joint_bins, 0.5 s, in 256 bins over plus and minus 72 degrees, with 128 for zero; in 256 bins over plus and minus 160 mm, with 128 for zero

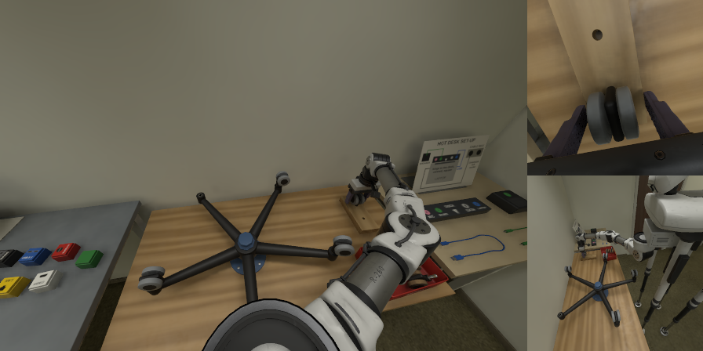R joints 55 86 -98 45 94 -80 156, 825 -369 780, 3 1 -100, -24 97 1, 71. Torso joints 604. Base. Camera 254 8 1403, 75 7 -66, 9 -100 0

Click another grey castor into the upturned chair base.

129 128 128 129 128 129 128 57 128 128 128 128
